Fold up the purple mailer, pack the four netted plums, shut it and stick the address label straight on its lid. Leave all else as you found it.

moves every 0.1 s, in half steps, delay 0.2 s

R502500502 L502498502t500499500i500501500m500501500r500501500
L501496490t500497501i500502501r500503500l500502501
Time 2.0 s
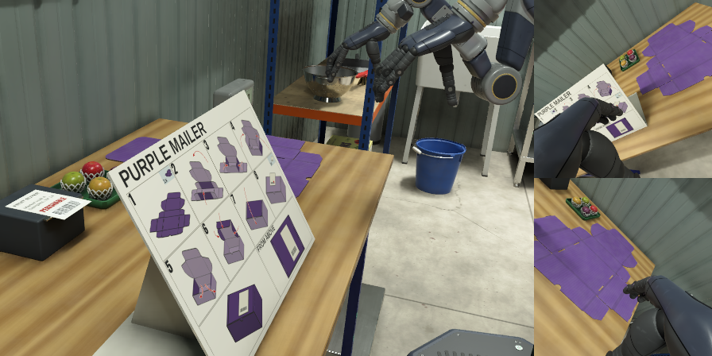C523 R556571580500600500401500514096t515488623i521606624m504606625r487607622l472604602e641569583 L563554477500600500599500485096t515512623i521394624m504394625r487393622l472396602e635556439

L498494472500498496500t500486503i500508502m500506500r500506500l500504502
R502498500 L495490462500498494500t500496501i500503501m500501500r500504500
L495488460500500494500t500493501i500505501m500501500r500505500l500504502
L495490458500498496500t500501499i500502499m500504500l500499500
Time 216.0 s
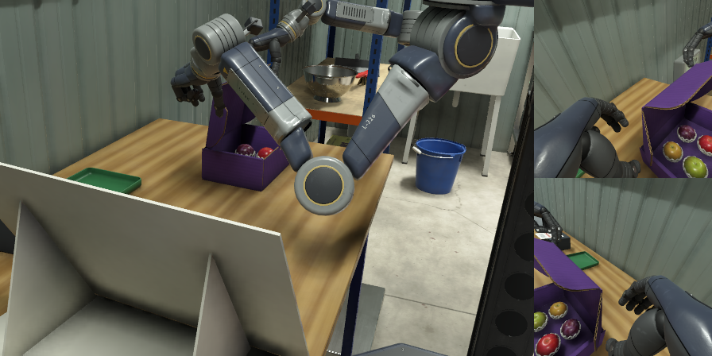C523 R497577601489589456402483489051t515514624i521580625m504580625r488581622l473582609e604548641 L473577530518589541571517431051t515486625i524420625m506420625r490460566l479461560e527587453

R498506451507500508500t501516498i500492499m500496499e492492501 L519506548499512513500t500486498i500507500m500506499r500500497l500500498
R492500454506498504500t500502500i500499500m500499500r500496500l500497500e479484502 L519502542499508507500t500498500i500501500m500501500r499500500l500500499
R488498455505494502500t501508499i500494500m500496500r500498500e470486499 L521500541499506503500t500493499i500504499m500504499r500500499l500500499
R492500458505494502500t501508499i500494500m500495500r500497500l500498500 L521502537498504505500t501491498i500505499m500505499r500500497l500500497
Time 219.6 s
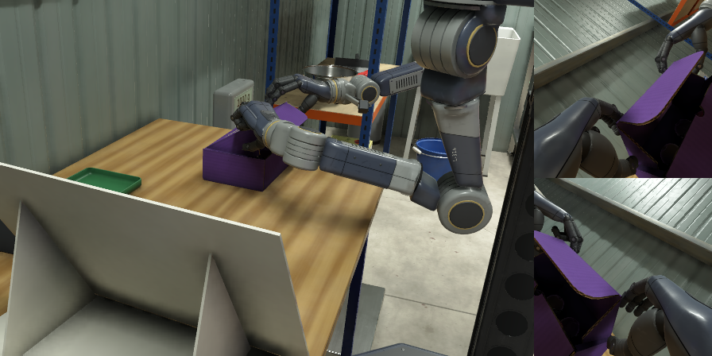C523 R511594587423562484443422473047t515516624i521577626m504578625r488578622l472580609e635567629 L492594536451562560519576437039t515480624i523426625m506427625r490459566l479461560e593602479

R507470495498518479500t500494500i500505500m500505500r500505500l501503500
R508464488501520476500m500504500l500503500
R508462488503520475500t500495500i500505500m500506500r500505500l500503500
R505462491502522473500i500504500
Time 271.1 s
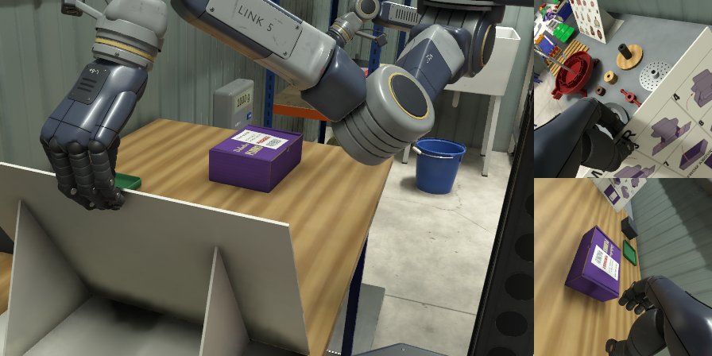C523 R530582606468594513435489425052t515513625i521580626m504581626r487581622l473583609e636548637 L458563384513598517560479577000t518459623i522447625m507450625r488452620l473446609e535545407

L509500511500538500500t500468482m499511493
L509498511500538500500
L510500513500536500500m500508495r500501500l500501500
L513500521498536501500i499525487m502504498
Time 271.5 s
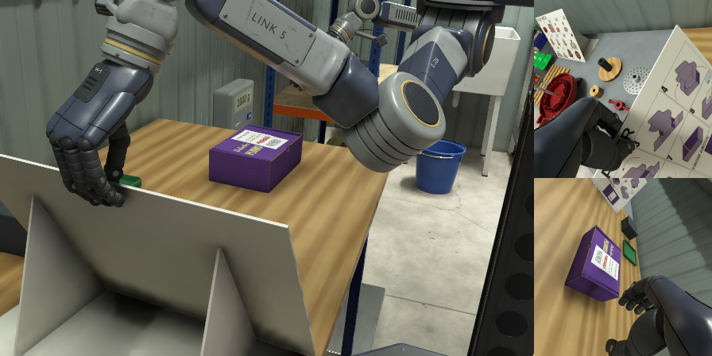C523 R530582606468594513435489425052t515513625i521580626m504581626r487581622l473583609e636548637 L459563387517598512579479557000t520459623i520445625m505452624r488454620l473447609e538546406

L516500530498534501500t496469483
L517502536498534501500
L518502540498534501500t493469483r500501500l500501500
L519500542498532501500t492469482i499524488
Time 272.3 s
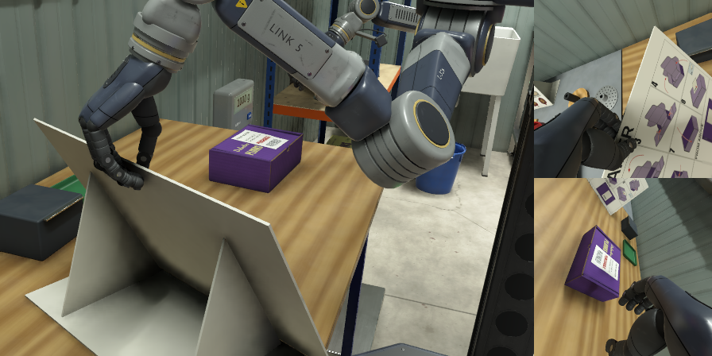C523 R530582606468594513435489425052t515513625i521580626m504581626r487581622l473583609e636548637 L465563400521598503597479512000t523458622i520446625m504455623r488456620l473449609e542551405

L518500540499534503500t489469483i499525487l500501500
L516500541499534503500
L516500541499534503500t488469482i499522489
L516498541499534503500e503508501
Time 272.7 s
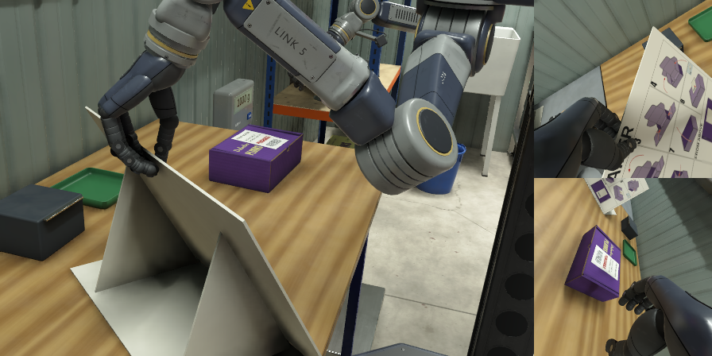C523 R530582606468594513435489425052t515513625i521580626m504581626r487581622l473583609e636548637 L468563409522598498597478488000t523458623i520446625m504455623r488457619l473450609e543553406

L515498543501532502500e509498494
L515498543501532502500e511492491
L516498541501534502500e509496494
L516500541501534504500e507494495
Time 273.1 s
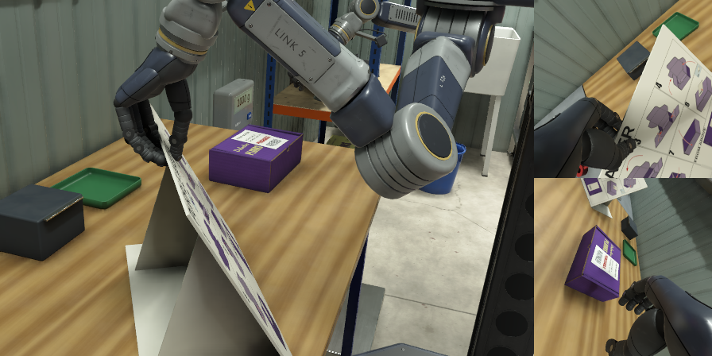C523 R530582606468594513435489425052t515513625i521580626m504581626r487581622l473583609e636549637 L471563418521598493591478466000t522458623i522445625m504454623r488457619l473450609e543554406

L515498542501532504500t488469483i497524488l500501500e509492494
L517498543501532502500e501492497
L517498543501532502500e501492497
L515500543501532502500t488469482i497523489e502488495
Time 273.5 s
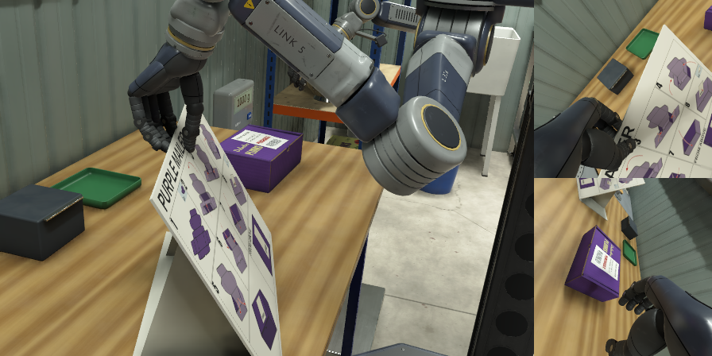C523 R530582606468594513435489425052t515513625i521580626m504581626r487581622l473583609e636548637 L474563426518598488582478447000t522458623i522445625m504454623r488457619l473450609e545552404

L513498538503530503500e497492499
L509498522503520501500
L505500507
L503500501
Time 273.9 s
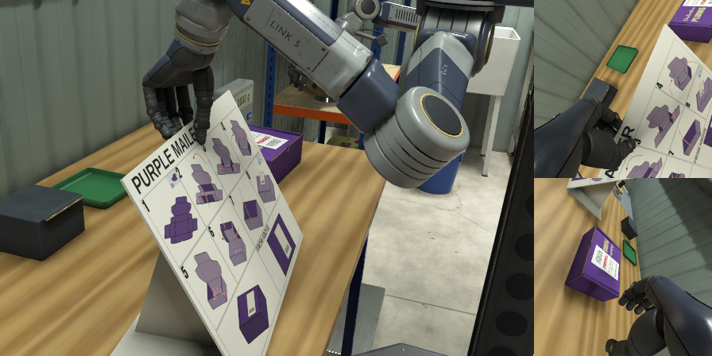C523 R530582606468594513435489425052t515513625i521580626m504581626r487581622l473583609e636548637 L477563436515598484565478428000t522458623i522445626m504453624r488457619l473451609e545549404

hold
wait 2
L501500497
hold
hold
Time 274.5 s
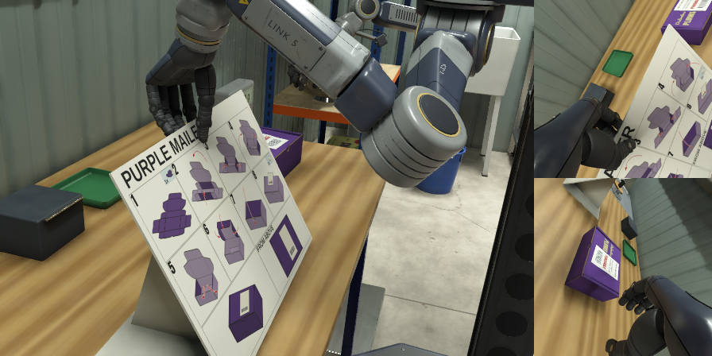C523 R530582606468594513435489425052t515513625i521580626m504581626r487581622l473583609e636548637 L477563437515598483563478426000t521457623i522445626m504453624r488457619l474451609e544549404

hold
Lt495484493i498513495m500503499
Lt500501500i500501500m500501500
Lt500502500i500499500m500499500r500498500l500498500
Lt499503500i501498500m500497500r500497500l500497500
Lr500497500l500497500
Li500499500
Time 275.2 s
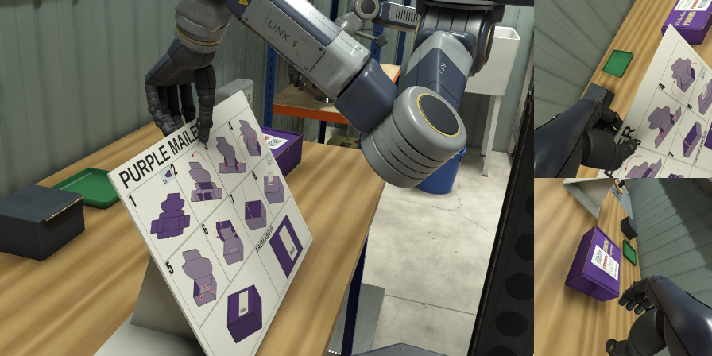C523 R530582606468594513435489425052t515513625i521580626m504581626r487581622l473583609e636548637 L477563437514598484563478426000t523460623i522442626m504452624r488456619l474450609e544549404

Lt497505500i499497499m500492500r499491501l500493500
Lt496505501i499497499m500491500r500491501
Lt495504501m500492501r500490502l500494500
L502498499i499500500r500493502l499494500
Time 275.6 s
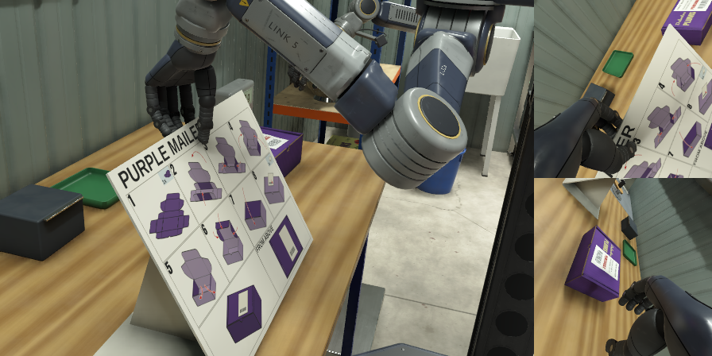C523 R530582606468594513435489425052t515513625i521580626m504581626r487581622l473583609e636548637 L477563437514598484563479425006t520463623i522440625m504446624r488449619l474445609e544550404

Lt498503501i499499501m500496501r499492502l499493500
L502496499t499503500i500499500l499494500e506488493
Le506488493
Lt499501500r500499500
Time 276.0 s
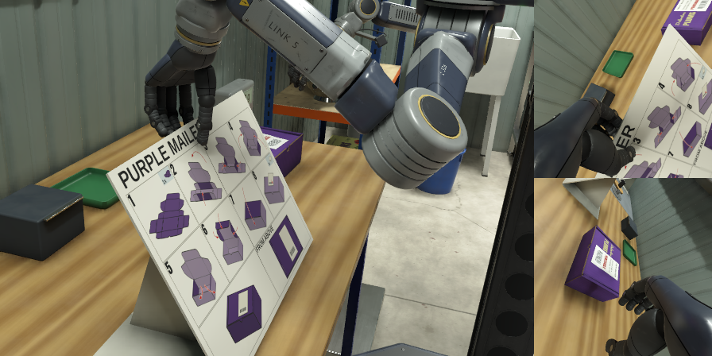C523 R530582606468594513435489425052t515513625i521580626m504581626r487581622l473583609e636548637 L477563437514598484563479425014t516467624i521438626m504439625r487439622l473437609e544550404

Lt499504500i500497500m500497500r500497500l500497500
L503496501
L503486501t500505500i500495500m500494500r500494500l500495500
L502468499i500496500m500496500e498472494
L502458499t500505500i500494500m500494500r500494500l500494500e499460492
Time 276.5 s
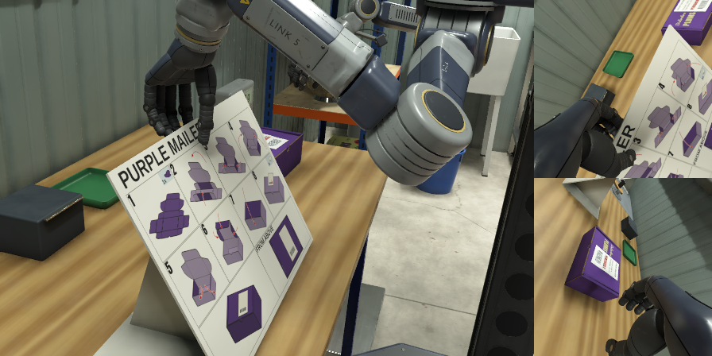C523 R530582606468594513435489425052t515513625i521580626m504581626r487581622l473583609e636549637 L477562437514598484563479425021t515471624i521435625m504435626r487435622l473433609e545548403

L504454500501500502500l500496500e496462495
L510454503503500503500t500506500i500495500m500495500r500495500l500495500e502470495
L515458505507498506500e510482494
L523466510510498509500t500506500i500495500m500495500r500495500l500495500e520502492
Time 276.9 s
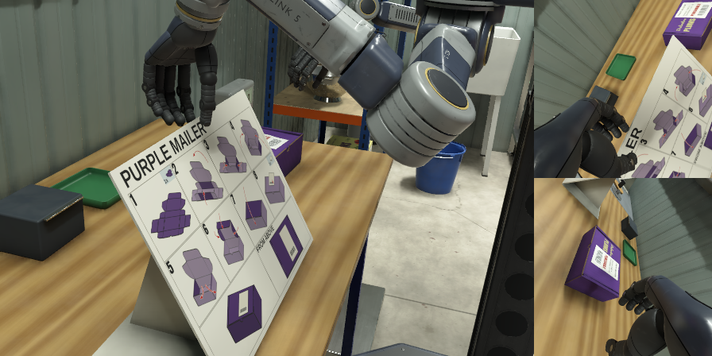C523 R530582606468594513435489425052t515513625i521580626m504581626r487581622l473583609e636548637 L477554437513598484563480425033t515476624i521429625m504429626r487428622l473427609e544541402

L532470515514498514500e529516491
L537474517517496517500t500506500i500495500m500494500r500495500l500495500
L540476518520496518500l500496500
L542478518522496517500t500506500i500495500m500495500r500495500l500494500
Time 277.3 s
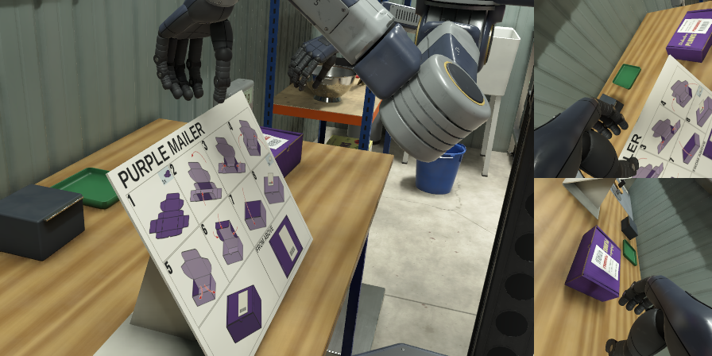C523 R530582606468594513435489425052t515513625i521580626m504581626r487581622l473583609e636549637 L481547439506599492565490425044t515482624i521424625m504424626r487423622l473421609e549540400

R502500499 L542478518521496515500t500504500l500496500
L531482513515496511500
L516490507507498506500
hold
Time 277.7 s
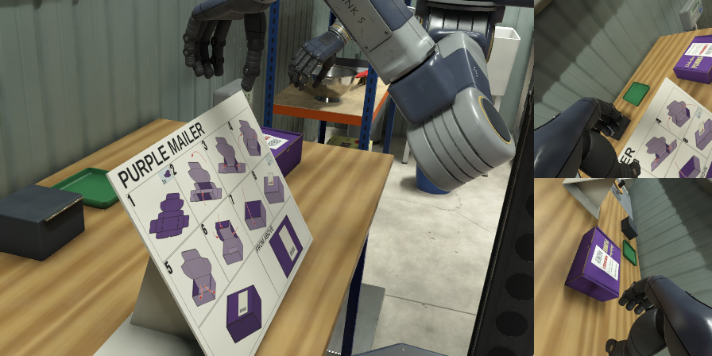C523 R530582606468594513435489425052t515513625i521580626m504581626r487581622l473583609e636549637 L489541444493600507568510427056t515489624i521418625m504418626r487418622l473415609e557549399

hold
hold
L502500499
hold
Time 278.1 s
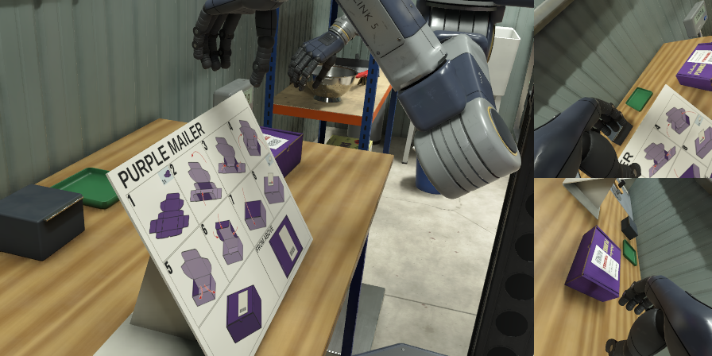C523 R530582606468594513435489425052t515513625i521580626m504581626r487581622l473583609e636549637 L491540445490599510568514428057t515489624i521418625m504418626r487417622l473414609e558551399

hold
hold
hold
hold
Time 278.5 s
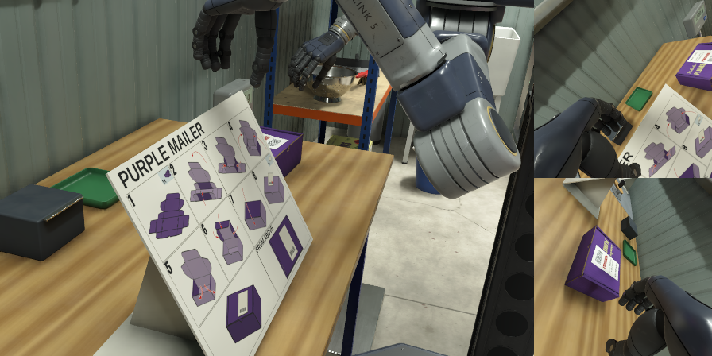C523 R530582606468594513435489425052t515513625i521580626m504581626r487581622l473583609e636549637 L491540445491599510568514428057t515489624i521418625m504418626r487417622l473414609e558550399

hold
hold
hold
hold
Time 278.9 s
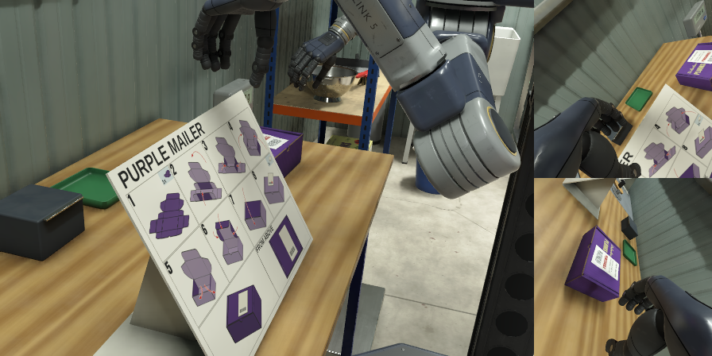C523 R530582606468594513435489425052t515513625i521580626m504581626r487581622l473583609e636549637 L491540445491599510568514428057t515489624i521418625m504418626r487417622l473414609e558551399

done
